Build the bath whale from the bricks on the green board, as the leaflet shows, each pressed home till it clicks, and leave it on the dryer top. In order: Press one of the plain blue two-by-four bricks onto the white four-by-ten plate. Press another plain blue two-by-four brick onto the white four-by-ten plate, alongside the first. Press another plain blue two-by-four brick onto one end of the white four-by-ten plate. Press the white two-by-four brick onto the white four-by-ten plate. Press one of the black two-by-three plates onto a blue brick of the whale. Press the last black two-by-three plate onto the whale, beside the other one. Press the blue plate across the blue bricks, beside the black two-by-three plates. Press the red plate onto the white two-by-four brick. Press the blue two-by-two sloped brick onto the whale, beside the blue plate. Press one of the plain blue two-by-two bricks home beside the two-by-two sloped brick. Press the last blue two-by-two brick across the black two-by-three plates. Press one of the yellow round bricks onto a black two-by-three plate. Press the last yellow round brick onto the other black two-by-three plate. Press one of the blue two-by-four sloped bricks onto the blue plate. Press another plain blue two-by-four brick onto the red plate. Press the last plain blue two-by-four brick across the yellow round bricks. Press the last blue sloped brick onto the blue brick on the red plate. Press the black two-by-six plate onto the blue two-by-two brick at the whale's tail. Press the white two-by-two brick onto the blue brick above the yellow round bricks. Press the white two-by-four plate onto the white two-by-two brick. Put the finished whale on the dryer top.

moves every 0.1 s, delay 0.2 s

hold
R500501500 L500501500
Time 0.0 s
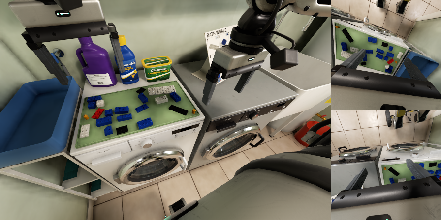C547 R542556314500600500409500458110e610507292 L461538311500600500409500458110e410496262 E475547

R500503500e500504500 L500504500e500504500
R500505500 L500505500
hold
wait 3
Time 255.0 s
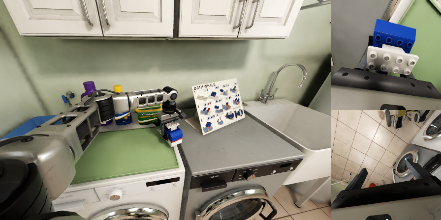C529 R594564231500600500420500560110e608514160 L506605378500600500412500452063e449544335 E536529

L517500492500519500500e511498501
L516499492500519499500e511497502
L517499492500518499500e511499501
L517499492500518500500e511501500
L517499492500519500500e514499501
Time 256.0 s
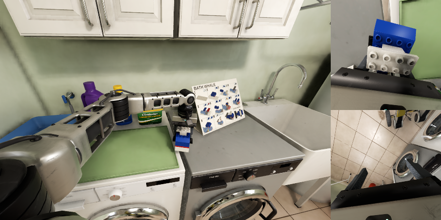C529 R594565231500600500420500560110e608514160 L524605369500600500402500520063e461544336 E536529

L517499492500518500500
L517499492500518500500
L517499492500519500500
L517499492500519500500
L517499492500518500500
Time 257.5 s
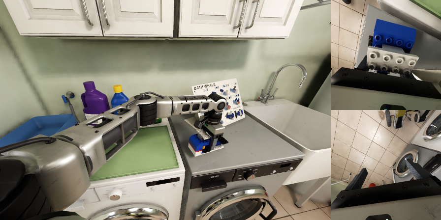C529 R594564231500600500420500560110e608514160 L551605356500600500468500595063e484544331 E536529

L505519497500506500500
L502513499
L500505500
hold
L500500500
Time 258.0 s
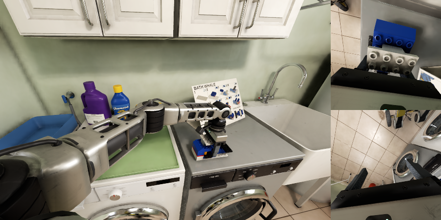C529 R594564231500600500420500560110e608514160 L556613354500600500485500599063e489549328 E536529

hold
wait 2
L500501500
L500504500
L500505500
L499504500
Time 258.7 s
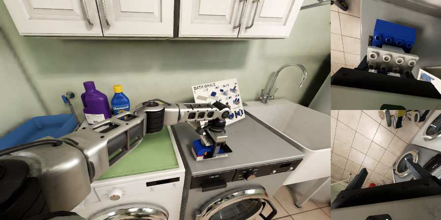C529 R594564231500600500420500560110e608514160 L556614354500600500485500599063e490549328 E536529

hold
hold
hold
L500501500500500500511
hold
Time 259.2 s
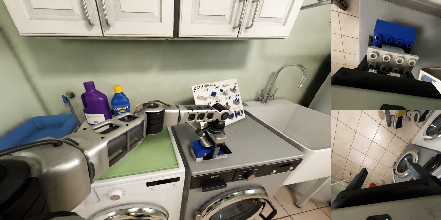C529 R594564231500600500420500560110e608514160 L556615354500600500485500599063e490550327 E536529

hold
hold
L500500500
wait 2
L500487500
L500472500
L500458500e495478505
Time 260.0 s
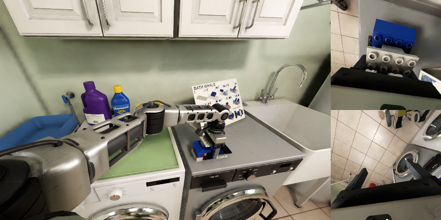C529 R594564231500600500420500560110e608514160 L556616354500600500485500599074e490550327 E536529

L499452500e497473505
L494449499
L487452497
L472465494
L458480491
